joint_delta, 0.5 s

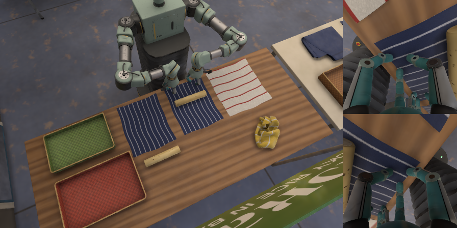R joints 92 27 -102 121 115 -96 -53, 391 -83 15, 0 0 -100, -100 7 0, 35, tips 0 -26 147, 22 13 146, -22 13 146. L joints 82 29 -89 121 -133 111 59, 397 87 15, 0 0 -100, 100 5 0, 36, tips 0 26 146, 22 -13 146, -22 -13 146. Torso joints 251. Base. Camera 991 -363 1203, -34 16 -93, 41 91 1

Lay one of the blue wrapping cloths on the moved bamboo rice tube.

R498500499500498501500483t500510500i493497500m506496500 L498500498499499499500486t500491500i494504500m505503500 B500500500
